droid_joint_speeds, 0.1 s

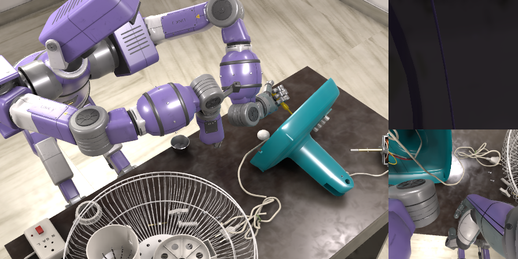R joints 136 -16 -86 60 -75 90 -76, 433 253 92, -65 37 -67, 62 -26 -74, 16, tips 17 25 106, 17 68 107, 6 44 74, -10 40 66. L joints -14 133 16 105 -119 103 114, 463 547 110, 21 94 26, 48 -34 81, 0, tips 54 -100 78, 23 -46 56, 5 -44 52, -13 -42 47. Torso joints 213. Camera 1203 -369 1143, -55 40 -73, 61 79 -3

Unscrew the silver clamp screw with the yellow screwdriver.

[0.00, 0.01, 0.00, 0.01, 0.00, 0.00, 0.01, 0.84, 0.000, 0.000, 0.000, 0.000, 0.000, 0.000, 0.000, 0.000, 0.000, 0.000, 0.000, 0.000, 0.19, -0.27, 0.32, -0.33, 0.75, -0.20, -0.55, 1.00, 0.000, 0.000, 0.000, 0.000, 0.000, 0.000, 0.000, 0.000, 0.000, 0.000, 0.000, 0.000, 0.000]
